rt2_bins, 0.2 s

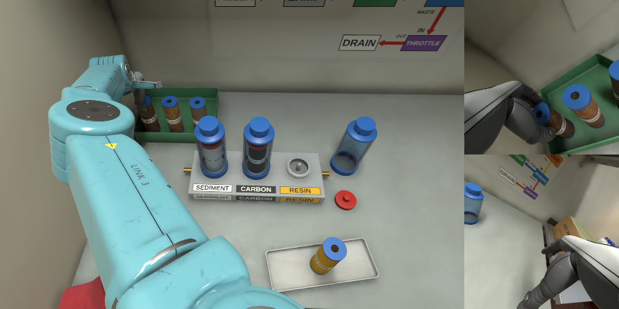R 460 -105 258, 0 0 -100, 100 0 0, 96, tips 15 -12 123, 21 106 124, 4 106 125. L 414 784 115, 1 0 -100, -71 -71 0, 43, tips 15 -19 124, 21 -77 125, 4 -77 125. Base. Camera 71 256 671, 48 32 -82, 53 -85 -2

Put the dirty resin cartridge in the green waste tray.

0 128 128 128 128 128 128 0 128 128 128 128 128 128 128 128 128 128 128 128 128 128 128 104 128 131 128 128 126 128 128 126 128 128 128 128
